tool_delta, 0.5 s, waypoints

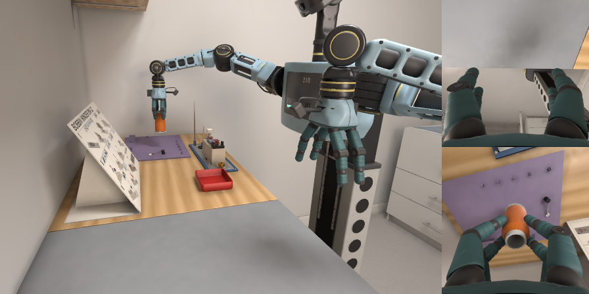R -287 239 1286, -1 100 0, 8 0 -100, 25, tips 19 -20 130, 19 21 130, -19 20 130, -19 -19 130. L 212 187 504, 0 100 0, -31 0 95, 112, tips 19 66 131, 19 -66 131, -19 -66 131, -19 66 131. Base. Camera 406, 1 29 96, 100 -2 0

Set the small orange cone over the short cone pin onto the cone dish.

R500500456500501500485t500515495i500476490m500478491r500521491 L500500500 B500500500
